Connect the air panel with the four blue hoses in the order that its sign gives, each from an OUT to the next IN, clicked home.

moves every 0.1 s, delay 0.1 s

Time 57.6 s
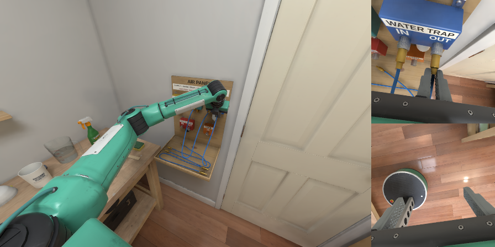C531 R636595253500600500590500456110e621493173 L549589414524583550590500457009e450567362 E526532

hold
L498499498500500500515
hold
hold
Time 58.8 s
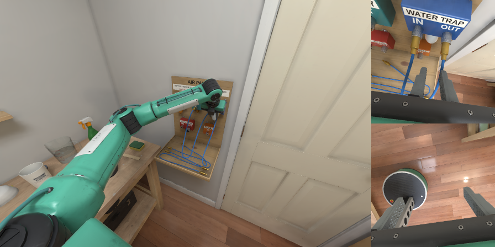C531 R636595253500600500590500456110e620493173 L540586408523584550591500458024e441566362 E526532

L444501494498495500500
L442504497498494501500e453502489
Re501501502 L442507498498493501500e455501487
L443511500498491501500e459502486
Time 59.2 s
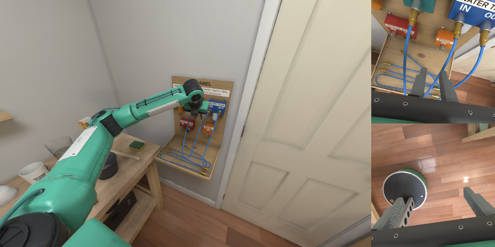C531 R636595253500600500590500456110e621493174 L518588405518585549594500466024e421568359 E526532

L445516502498490501500
L449521505498490501500
L455530508498489500500
L462536511498489500500
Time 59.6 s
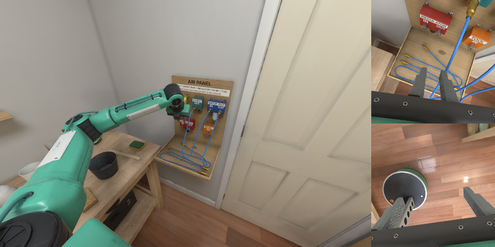C531 R636594253501600500590500456110e621493174 L494594407510586549598500479024e403570352 E526532

L468541514498490500500
L473543517498490500500
L475546519498490501500e496511496
L480546521498490501500e501511499
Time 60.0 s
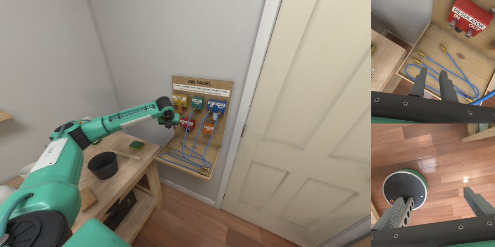C531 R636594253501600500590500456110e621493174 L480611413503588548600499495024e396576347 E526532

L484546524498490500500e507514502
L490545526498489499500e515516506
L494544529499489500500
L500542529499489500500
